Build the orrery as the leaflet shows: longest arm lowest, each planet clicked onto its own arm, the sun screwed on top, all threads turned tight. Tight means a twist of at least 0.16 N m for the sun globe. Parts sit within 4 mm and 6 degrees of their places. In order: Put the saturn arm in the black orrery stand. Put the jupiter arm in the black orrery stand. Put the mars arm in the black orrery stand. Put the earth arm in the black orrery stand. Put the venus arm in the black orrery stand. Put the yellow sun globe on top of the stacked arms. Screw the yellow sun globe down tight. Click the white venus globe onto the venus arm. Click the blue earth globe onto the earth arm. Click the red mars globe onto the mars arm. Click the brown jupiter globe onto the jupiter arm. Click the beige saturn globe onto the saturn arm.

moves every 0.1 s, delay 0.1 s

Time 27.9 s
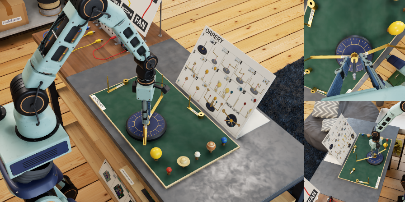C542 R493790547500600500484500401038e452647520

R500481500
R500467501500501500500
R500457500500504500500
R500450501500507500500
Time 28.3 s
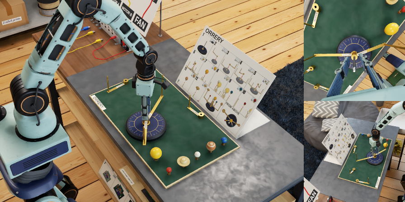C542 R493779547500600500483500401038e444641517

R498450505500510500500
R494462519500513500500
R489480534500515501500
R486501545500514501500
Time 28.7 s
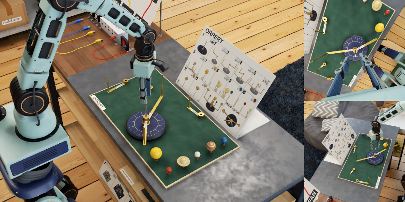C542 R490761554501600500464500407038e434636516

R484515548500512501500
R485521547500511500500
R484522547500511500500
R484523548501511500500
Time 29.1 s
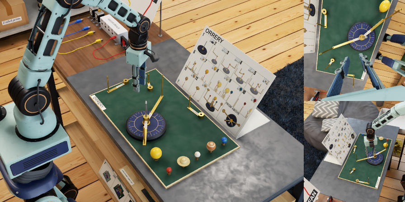C542 R484769575500600499448499414038e438641528

R485522547501510499500
R484522547501510499500e500518536
R484522547501511500500e498520536
R484522547501511500500
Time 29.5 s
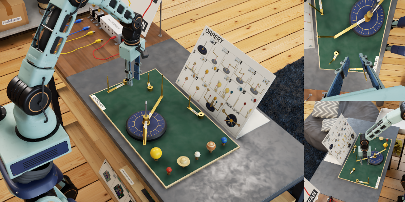C542 R478777593500600499437499422038e439649544

R485522546501510500500
R485521544501510499500
R487521540501509499500
R492519526501506500500
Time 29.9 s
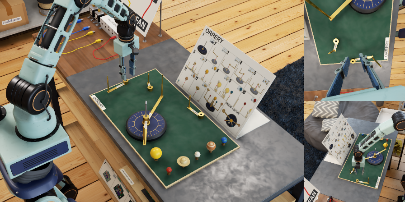C542 R470788614500600499425500434038e437660558

R496517513
R499510503
hold
hold
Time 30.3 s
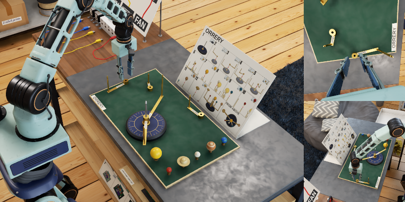C542 R469793618500600500423500436038e438664561

hold
R500500500
hold
hold
R500506500
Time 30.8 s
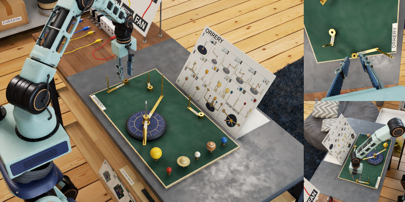C542 R469792618500600500423500436038e438664561

R500511499
R500514499
R500513499
R500512500
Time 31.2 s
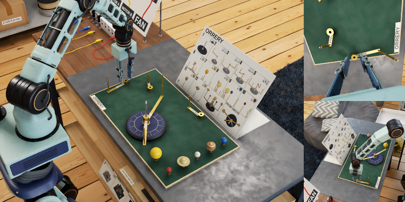C542 R469798617500600500423500436038e439667562

R500510500
R500506500
hold
hold
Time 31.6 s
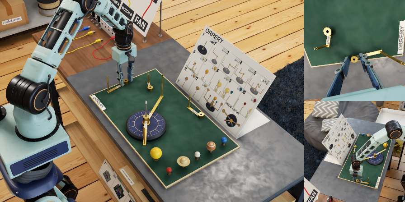C542 R469801617500600500423500436038e439668563

R500500500500500500462
hold
hold
hold
hold
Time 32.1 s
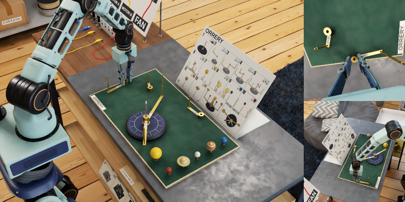C542 R469801617500600500423500436023e439668563

hold
hold
hold
R500494500
R500486500500502500500
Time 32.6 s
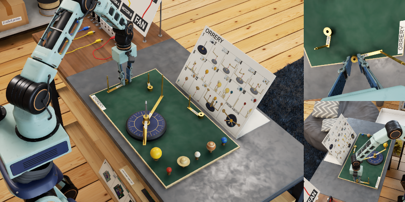C542 R469800617500600500423500436023e439668563

R500474500500508500500
R501465498500515500500
R504462489500523500500
R508466477500528500500
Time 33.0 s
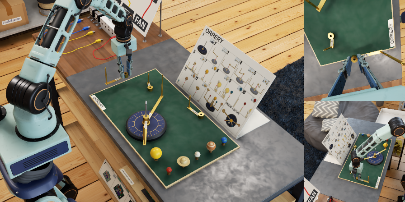C542 R470785614500600501409501459023e435659558

R513472465500531500500
R516479458499532501500
R518482453499533501500e493481480
R518483453499532501500
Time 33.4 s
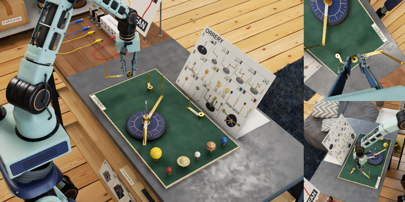C542 R477775595500600500400500507023e432649548

R518483453500532500500
R518484453499531500500
R518484453499531500500
R518483453499531500500
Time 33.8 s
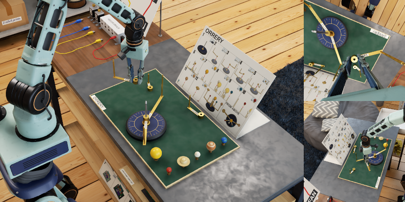C542 R485768575500600500415500552023e429642539

R518483453500531500500
R517484453500531501500
R517485455499530501500
R515486460499526500500
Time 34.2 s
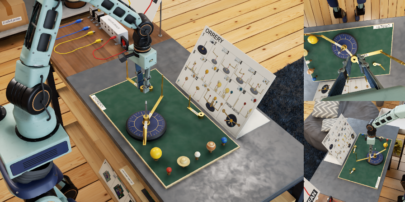C542 R492762558500600501442499581023e428638530

R511489469499520500500
R507493479499513500500
R505496490499507500500
hold
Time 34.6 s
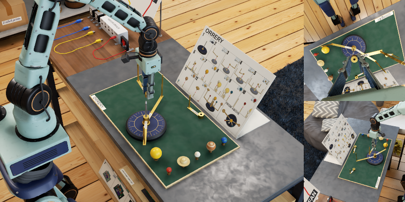C542 R496759548500600500462500592023e428637527

hold
hold
hold
hold
R499500500501500500500
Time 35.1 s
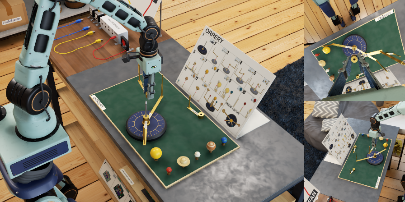C542 R495759548500600499461500592023e428637527

hold
hold
hold
R497505500
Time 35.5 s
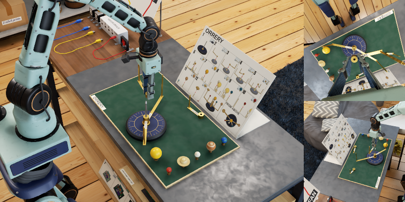C542 R495759548500600500461500592023e428637527

R494510499500499500500
R494511498
R495511498
R498511499
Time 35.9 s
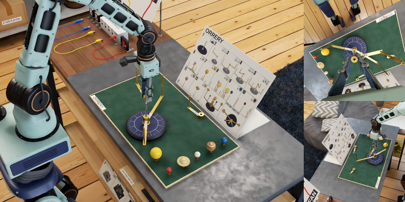C542 R493764547500600500461500592023e429637528

R500511500
R500510500
R500509500
R500505500
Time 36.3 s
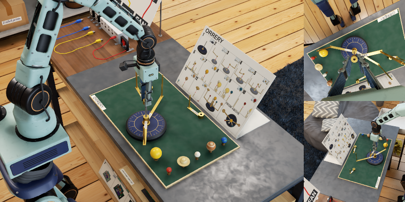C542 R493768547500600500461500592023e431639530

R500502500e499501504
hold
hold
R500508500
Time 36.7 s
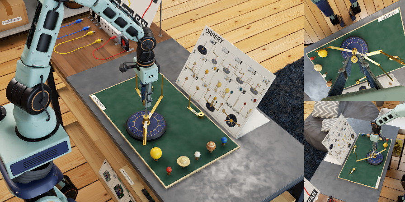C542 R493769547500600500461500592023e431639531

R500518500
R500528500
R500531500
R500524500
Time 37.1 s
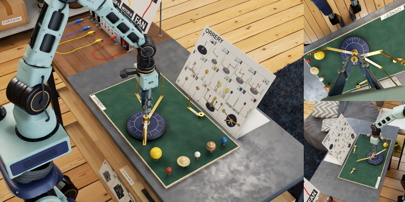C542 R493781547500600500461500592023e437643535

R500516500
R500511500
R500510500500500500515
R500507500
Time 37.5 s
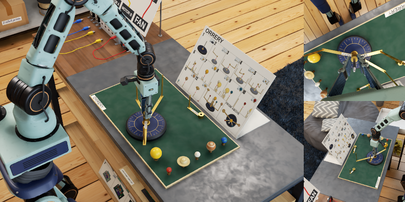C542 R493786547500600500461500592024e440646537

hold
hold
hold
hold
R501492500500499500500
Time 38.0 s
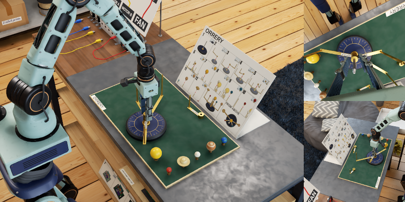C542 R493786547500600500461500592038e441646537

R505485501500498500500
R522489505500496500500
R539500509500494500500
R549506511500494500500
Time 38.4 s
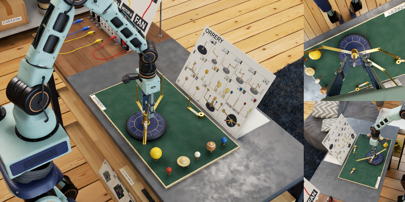C542 R502782549500600500455500590038e443648537

R552507512500494500500
R553507512500493500500
R554508512500493499500
R554508512500493499500e530536506
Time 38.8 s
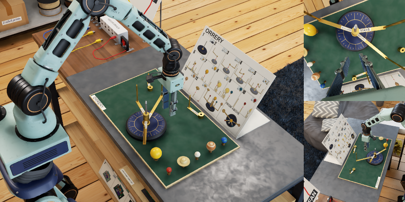C542 R525786554499600499447500585038e458662540

R551508512501493499500e529538504
R550508512501494499500
R546508510500494499500
R532512507
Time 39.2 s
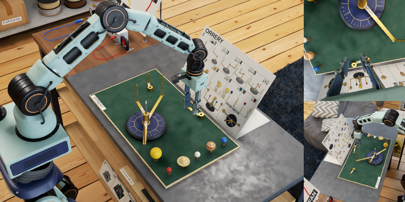C542 R546789559499600499439500579038e471680541

R517515504501498498500
R506510502
hold
hold
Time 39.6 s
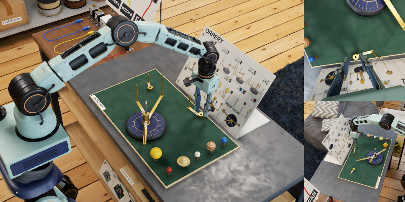C542 R551793560500600500438500578038e474686541

R500500500500500500500
R500500500
hold
hold
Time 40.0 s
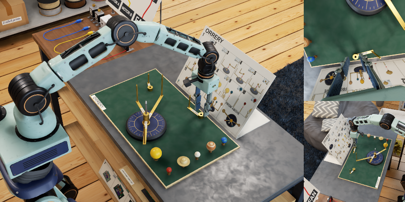C542 R551793560500600500438500578038e474686541

R500505502
R500510503
R500513504
R500513503
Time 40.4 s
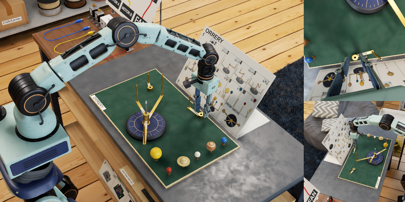C542 R551797561500600500438500578038e475688541

R500512502
R500510501
R500506500
hold
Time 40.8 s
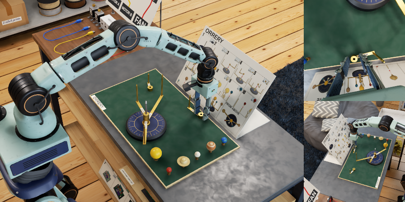C542 R551801562500600500438500578038e475691542

hold
R500500500500500500462
hold
hold
hold
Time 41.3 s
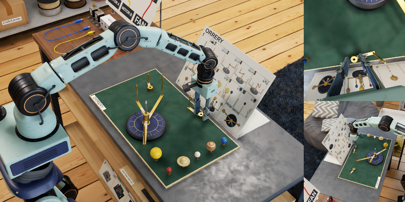C542 R551801562500600500438500578024e475691542

hold
hold
hold
hold
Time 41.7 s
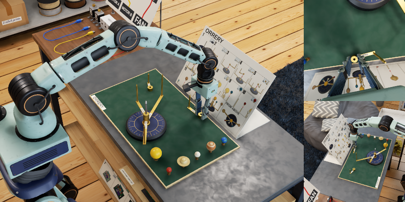C542 R551801562500600500438500578023e475691541

R500494500
R500486500500499500500
R500474500500495500500
R499464500500490500500
R495455499500482500500
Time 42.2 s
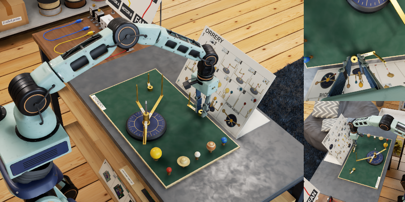C542 R551793562500600500434500575023e473684540

R488454497500475501500
R476459494500471501500
R465468492499470501500
R457474491499470501500
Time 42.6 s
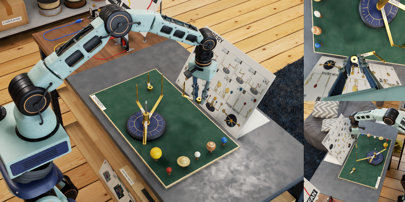C542 R541774560501600500408501540023e465666536

R454477491499471501500
R453478491500472501500e467461486
R452478490500472501500
R452478490499472501500
